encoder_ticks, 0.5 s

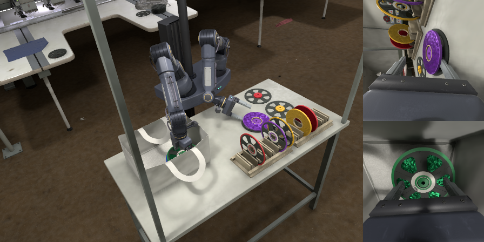R joints 27 34 -12 87 -12 48 -115, 433 -495 29, 0 0 -100, 100 -7 0, 103. L joints -63 76 -13 98 94 -66 -116, 474 -58 38, 84 40 -36, -33 -15 -93, 92. Torso joints 521. Base. Camera 1232 -1085 1051, -62 47 -63, 67 73 -11
2358,2434,1908,3035,1910,2597,735,103,1328,2915,1897,3159,3116,1298,729,92,521,0,0,2048

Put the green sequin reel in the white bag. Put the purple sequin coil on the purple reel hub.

2347,2401,1909,3031,1907,2636,737,103,1315,2905,1908,3167,3131,1285,725,92,521,0,0,2048
